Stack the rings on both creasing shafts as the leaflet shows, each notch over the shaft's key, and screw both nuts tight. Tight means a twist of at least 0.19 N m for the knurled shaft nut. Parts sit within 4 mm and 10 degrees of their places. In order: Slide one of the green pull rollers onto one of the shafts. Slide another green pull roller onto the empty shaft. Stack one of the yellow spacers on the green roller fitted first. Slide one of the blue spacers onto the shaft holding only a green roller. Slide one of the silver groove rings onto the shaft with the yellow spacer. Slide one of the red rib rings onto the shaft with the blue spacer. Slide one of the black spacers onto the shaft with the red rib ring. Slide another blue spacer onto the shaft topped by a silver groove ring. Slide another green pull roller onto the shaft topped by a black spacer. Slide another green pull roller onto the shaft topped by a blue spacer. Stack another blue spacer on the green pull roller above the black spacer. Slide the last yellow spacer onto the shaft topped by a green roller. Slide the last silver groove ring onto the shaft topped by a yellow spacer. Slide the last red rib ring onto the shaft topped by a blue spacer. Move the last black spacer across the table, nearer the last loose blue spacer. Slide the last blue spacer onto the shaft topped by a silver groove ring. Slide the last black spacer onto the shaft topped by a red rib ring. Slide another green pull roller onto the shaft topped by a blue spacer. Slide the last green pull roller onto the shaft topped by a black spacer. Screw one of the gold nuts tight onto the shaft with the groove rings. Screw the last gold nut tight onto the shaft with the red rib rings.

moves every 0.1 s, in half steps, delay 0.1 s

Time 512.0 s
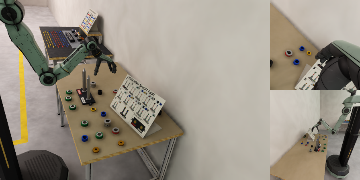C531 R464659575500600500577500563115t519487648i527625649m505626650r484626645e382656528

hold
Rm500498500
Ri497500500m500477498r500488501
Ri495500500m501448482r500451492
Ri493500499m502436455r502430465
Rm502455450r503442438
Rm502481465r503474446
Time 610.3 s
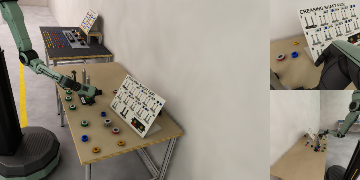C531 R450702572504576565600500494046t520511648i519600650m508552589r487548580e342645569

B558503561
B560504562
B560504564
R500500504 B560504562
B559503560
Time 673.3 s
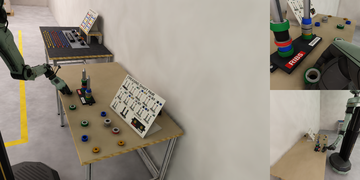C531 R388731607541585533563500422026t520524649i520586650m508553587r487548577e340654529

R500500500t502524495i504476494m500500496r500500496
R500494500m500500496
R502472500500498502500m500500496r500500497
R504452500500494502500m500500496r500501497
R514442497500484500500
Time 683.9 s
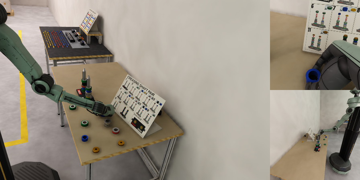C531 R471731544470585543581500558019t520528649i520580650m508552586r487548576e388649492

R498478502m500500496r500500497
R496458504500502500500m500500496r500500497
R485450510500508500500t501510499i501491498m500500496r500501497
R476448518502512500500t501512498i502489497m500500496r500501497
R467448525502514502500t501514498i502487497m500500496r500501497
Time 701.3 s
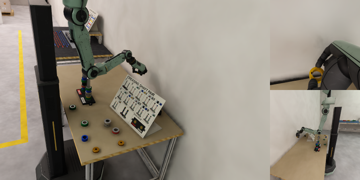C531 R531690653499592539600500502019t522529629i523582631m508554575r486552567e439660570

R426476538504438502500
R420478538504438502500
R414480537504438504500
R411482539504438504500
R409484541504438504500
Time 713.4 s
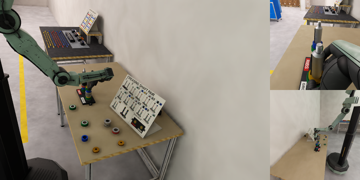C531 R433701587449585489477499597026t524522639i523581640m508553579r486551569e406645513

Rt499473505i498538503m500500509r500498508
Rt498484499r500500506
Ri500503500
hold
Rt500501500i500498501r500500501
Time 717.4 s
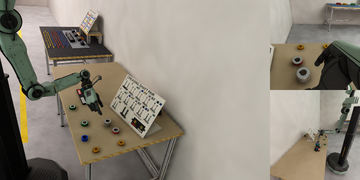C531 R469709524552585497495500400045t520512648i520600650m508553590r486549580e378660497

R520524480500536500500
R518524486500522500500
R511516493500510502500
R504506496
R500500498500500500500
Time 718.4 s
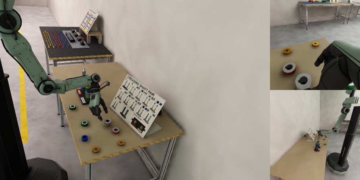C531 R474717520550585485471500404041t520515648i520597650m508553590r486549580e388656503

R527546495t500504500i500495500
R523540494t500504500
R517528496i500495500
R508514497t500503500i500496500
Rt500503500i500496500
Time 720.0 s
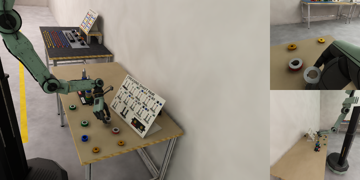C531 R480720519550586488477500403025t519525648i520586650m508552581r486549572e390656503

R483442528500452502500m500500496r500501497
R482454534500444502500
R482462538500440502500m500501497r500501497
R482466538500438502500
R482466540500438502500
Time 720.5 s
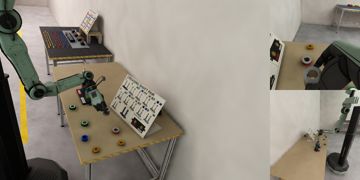C531 R475708530546588514530500405026t519525648i520586650m508553577r486551568e373661491

R482466540500440500500
R480464542500440500500
R477462544500438500500
R477458544502436500500
R477458544502438498500
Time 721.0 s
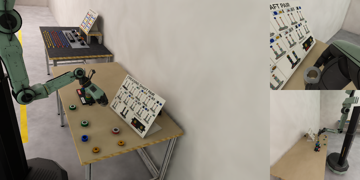C531 R468698543529588536578500438026t519525648i520586650m508553576r486551568e363663481

R479456544504438498500
R479456546504438500500
R481456544504440500500
R483456543504440498500
R484458541504440500500
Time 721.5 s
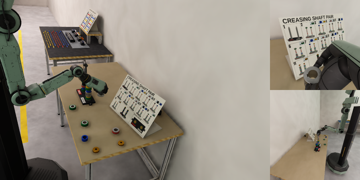C531 R462686556504588548600499492026t519525648i520586650m508553576r486551568e361663479

R485460543504440500500
R487460543504438500500
R489462543504436502500
R489462543504438504500
R489462543504438504500
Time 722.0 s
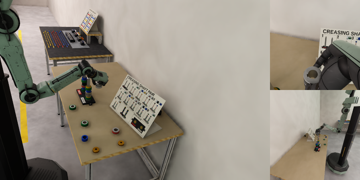C531 R456676568476587543588500548026t519525648i520586650m508553576r486551568e375661487

R489462543504438502500
R489462545502438502500
R487464545502438504500
R485464545502436504500
R483468543502440504500
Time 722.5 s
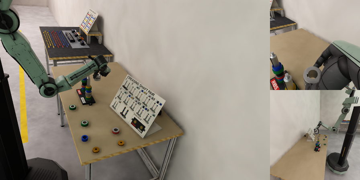C531 R452667579455586523545499589026t519525648i520586650m508553576r486551568e398654499

R482472538500448504500
R481478530500460504500
R482486522502472502500
R487492513502484500500
R494496503500494500500
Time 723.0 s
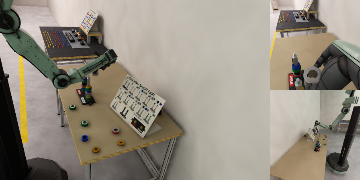C531 R447663586449586507512500599026t519525648i520586650m508553576r486551568e408646508

hold
R500496498
hold
R488500501t504523495m500501499r500501499
R465506504500500502500
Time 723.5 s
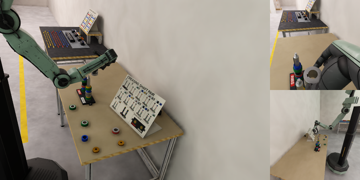C531 R446664586449586506512500599026t519525648i520586650m508554576r486551568e407647508

R449510507
R449514507
R463516504
R482520502
R494522499
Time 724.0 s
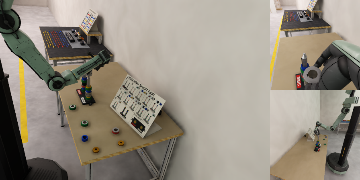C531 R435668587448585506512500599026t520525649i520586650m508554576r486552567e399651506

R500520498
R500518498
R500518498
R500518500
R500518500
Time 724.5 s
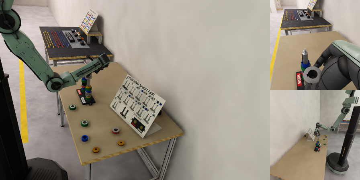C531 R435675587448585506512500599026t520525649i520586650m508554576r486552567e398652505

R500520500
R500526500
R500534500
R498542500
R498544500
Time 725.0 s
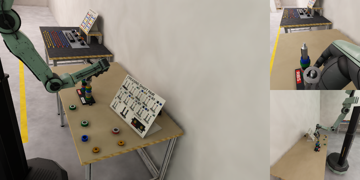C531 R435684587448585506512500599026t520525649i520586650m508554576r486552567e397653504

R498542500
R498532500
R498520500
R498508500
hold
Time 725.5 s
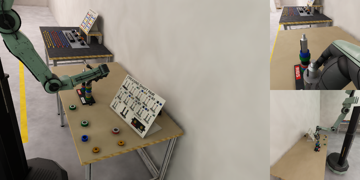C531 R435691587448585506512500599026t520525649i520586650m508554576r486552567e396653504

hold
R498500500t501513498i501488498
Rt500501500i500499500
Rt500499500i500501500
hold
Rt501500500i501500500
Rt500499500i500501500
Rt500496500i500504500
Rt500492500i499509500m500499506r500498505
R500498500t500490500i500510500m500498509r500497508
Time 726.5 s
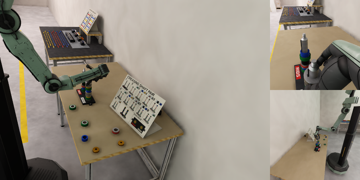C531 R435692587448585506512500599033t519520649i520591650m508554576r486552567e395653503

Ri500508500m500498509r500498509
Rm500500507r500499507
Rm500500505r500500505
hold
Rm500500502
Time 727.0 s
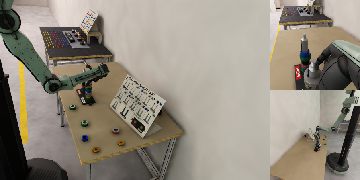C531 R435691587448585506512500599046t520511649i520600650m508552588r486549579e395653503

R510496497
R531488493500502500500
R548484483500512500500
R555488470500530500500
R549496455500544498500
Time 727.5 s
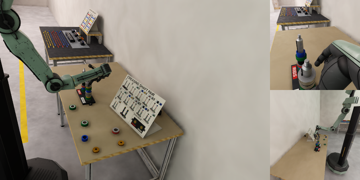C531 R442689585448585510519500598046t520511649i520600650m508552590r486549579e398653502

R534504447500554498500
R524510446498558498500
R520514448498558498500
R519516450498558500500
R517518450498558500500
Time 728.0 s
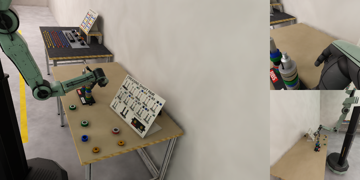C531 R452691572461586534565500576046t520511649i520600650m508552590r486549579e380660488

R515518449498558498500
R516518447498560498500
R516518447498560498500
R515520449496558498500
R520522448496558500500
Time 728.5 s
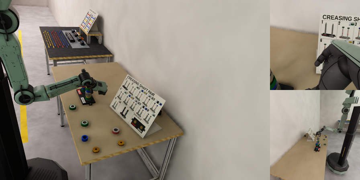C531 R458695558485586548596501529046t520511649i520600650m508552590r486549579e361663479

R524522444496560500500
R524520444496558498500
R524520444496558498500
R524520446498560500500
R524518448498560500500
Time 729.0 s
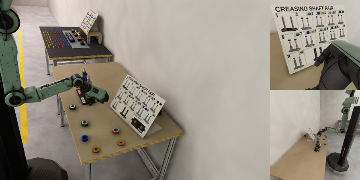C531 R466701542512587547597501474046t520511649i520600650m508552590r486549579e355662476

R523518452498560500500
R521516454498558498500
R521514454498558498500
R521514456500560500500
R520516458500560500500
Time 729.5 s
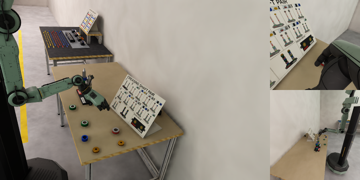C531 R473705528536587534568501427046t520511649i520600650m508552590r486549579e361663479

R522516460498560498500
R524516460498560498500
R524516460498560500500
R524518460498558500500
R526522461498558498500
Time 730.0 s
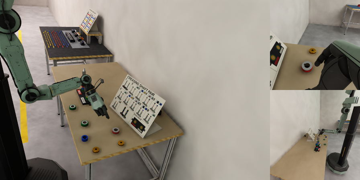C531 R480710516550586510518501402046t520511649i520600650m508552590r486549579e375661490

R528526461498556500500
R530526465498550500500
R527526473498536500500
R522526482500522500500
R513520489500512500500
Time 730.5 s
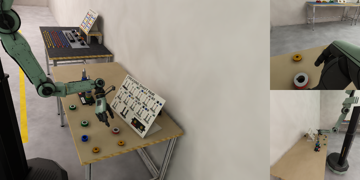C531 R488717506550585487475500403046t520511649i520600650m508552590r486549579e392656499

R506508497
hold
hold
hold
R510516497t500504500i500497500
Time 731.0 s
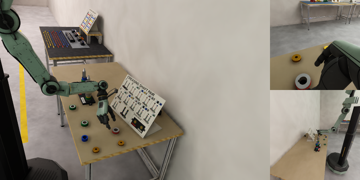C531 R489719505550585485471500404046t520511649i520600650m508552590r486549579e394655500

R521534494t500505500i500496500
R527544493t500505500i500496500
R527546493t500505500i500495500
R521536494t500504500i500495500
R515522495t500504500i500495500
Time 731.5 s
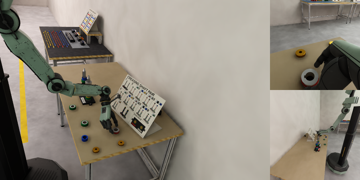C531 R495730503550585485471500404036t520518649i520594650m508552590r486549579e403650503

R506510497t500504500i500495500
Rt500504500i500495500
Rt500504500i500494500
Rt500504500i500494500
Rt500501500i500498500
Rt501509499i501491498m500500498r500500499
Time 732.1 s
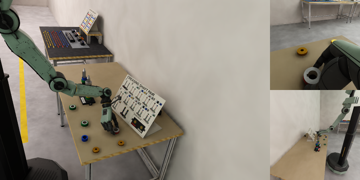C531 R496731503550585485471500404028t520523649i520587650m508552589r486549579e404650504

Rt501518497i502482496m500500496r500500496
Rt501523495i503477494
R500496500m500500496r500500496
R500476502500498500500t501524495i503476494m500500496r500500497
R497454506500494500500m500500496r500500497
R490450517500482502500t503524495m500500496r500501497
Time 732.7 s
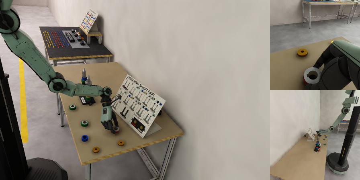C531 R496726503550586486473500404026t519524649i520585650m508552582r486549573e401652502

R483452528500470502500
R478456538500462502500t503524494m500500496r500501497
R473462549500450502500
R470466557500442502500m500501497r500501497
R469470561500440502500
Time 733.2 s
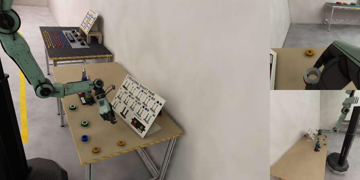C531 R489715516548587507514500401026t519524649i519586650m508553577r486550569e383659494

R471470561500438502500
R471470563500438502500
R473470564502440500500
R473468566502440500500
R473466568502438500500
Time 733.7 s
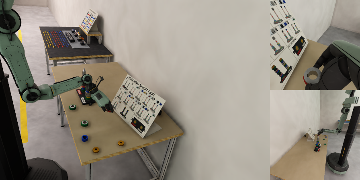C531 R481707535535588531566500425026t519524649i519586650m508553576r486551568e369662485

R473462570502438500500
R472460572504440498500
R474458574506440499500
R474458574506438499500
R472456574506438499500
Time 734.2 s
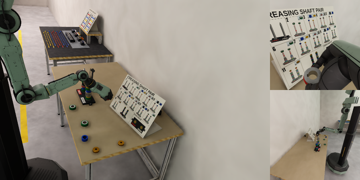C531 R472696555512587547597500474026t519524649i519586650m508553576r486551568e366663483

R472454574506438501500
R470456573506440503500
R470458573506440503500
R468460573506438503500
R468462573504438502500
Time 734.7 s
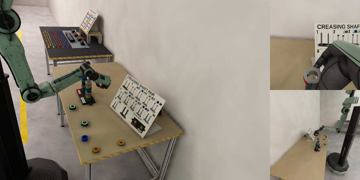C531 R462684576484586548595500532026t519524649i519586650m508553576r486551568e375661488

R466462573504438502500
R464464573504438502500
R462466572502440502500
R460466572502440502500
R460466572502438504500
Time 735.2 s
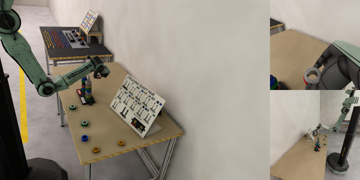C531 R450675595459586532561500579026t519524649i519586650m508553576r486551568e392655502

R458468572502438504500
R454470572500440502500
R453472567500444500500
R456476560502450500500
R461482546502460502500
